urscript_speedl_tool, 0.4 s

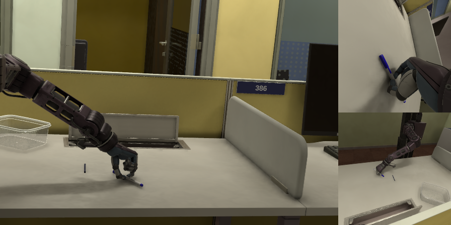R -80 543 1588, 30 91 -30, 70 0 71, 0, tips 16 29 91, 16 46 91, 6 38 53, -9 37 47, -19 36 43. Camera 545, 2 20 98, 100 -8 0

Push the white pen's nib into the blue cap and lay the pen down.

speedl(in_tool([0.000, 0.000, 0.000, 0.00, 0.00, 0.00]), a=5)
rq_move(231)
set_thumb([0.000, -0.031, 0.008])
set_index([-0.005, 0.026, 0.008])
set_middle([0.000, 0.000, 0.000])
set_ring([0.000, 0.000, 0.000])
set_little([0.000, 0.000, 0.000])
